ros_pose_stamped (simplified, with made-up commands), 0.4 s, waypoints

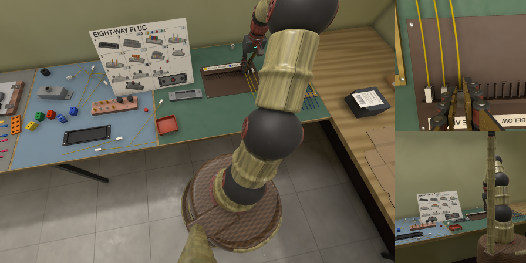R 510 -386 53, 0 0 -100, 31 95 0, 9. Base. Camera 30 158 737, 37 -20 -91, -47 -88 0
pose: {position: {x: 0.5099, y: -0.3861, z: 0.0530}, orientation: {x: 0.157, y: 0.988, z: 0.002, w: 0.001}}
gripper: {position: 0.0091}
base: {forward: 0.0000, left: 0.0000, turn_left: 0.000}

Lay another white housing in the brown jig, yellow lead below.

pose: {position: {x: 0.5105, y: -0.3854, z: 0.0509}, orientation: {x: 0.157, y: 0.988, z: 0.002, w: 0.002}}
gripper: {position: 0.0067}
